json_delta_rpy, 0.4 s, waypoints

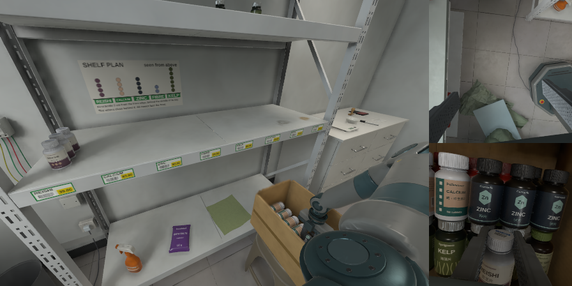R 175 -687 321, -5 9 -100, -96 26 7, 37. L 503 549 1105, 0 0 -100, 0 -100 0, 128. Base. Head -40 28. Camera 122 -60 1107, 68 -57 -46, -64 -77 0

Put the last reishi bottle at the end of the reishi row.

{"right": {"position": {"x": -1.4, "y": -5.5, "z": 19.2}, "grip": 0.21}, "left": {"rotation": {"roll": 0.0, "pitch": -0.1, "yaw": 0.0}}, "base": {"forward": -0.1, "left": -0.1, "turn_left": 0.0}}
